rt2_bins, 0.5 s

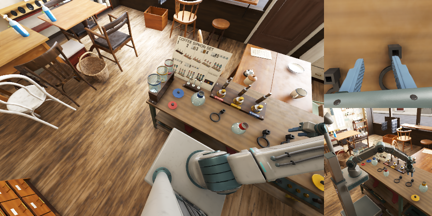R 556 -447 848, 16 0 -99, 3 -100 0, 43. Base. Camera -23 182 1520, 39 23 -89, 52 -86 0

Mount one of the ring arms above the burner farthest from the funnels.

0 116 105 119 127 125 126 155 128 128 128
